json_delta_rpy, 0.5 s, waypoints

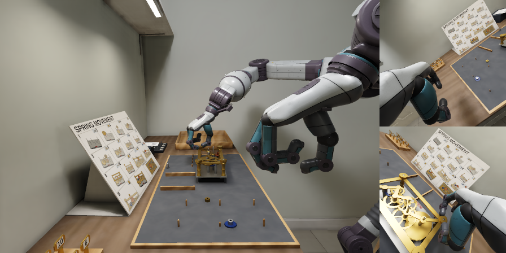R 783 -164 86, 0 0 -100, 96 29 0, 4, tips 21 39 131, 37 73 134, 9 54 85. L 636 473 209, 0 0 -100, -100 9 0, 19, tips 25 -31 133, 25 -85 136, 9 -55 92. Base. Camera 793 852 357, 3 -99 -16, -100 -2 -3

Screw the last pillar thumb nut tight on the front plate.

{"right": {"position": {"x": -2.1, "y": 1.1, "z": 0.3}, "rotation": {"roll": -0.2, "pitch": -0.1, "yaw": -26.4}, "grip": 0.00, "thumb": {"thumb_x": 8.0, "thumb_y": 18.9, "thumb_z": -8.2}, "index": {"index_x": -6.6, "index_y": -17.4, "index_z": -10.2}, "middle": {"middle_x": 0.0, "middle_y": 1.2, "middle_z": -5.6}}, "left": {"position": {"x": -0.5, "y": 0.3, "z": 0.2}, "grip": 0.15, "thumb": {"thumb_x": -0.2, "thumb_y": 0.2, "thumb_z": 0.0}, "index": {"index_x": -0.3, "index_y": 0.3, "index_z": -0.5}, "middle": {"middle_x": 0.0, "middle_y": 0.2, "middle_z": -0.5}}, "base": {"forward": 0.0, "left": -0.2, "turn_left": 0.0}}
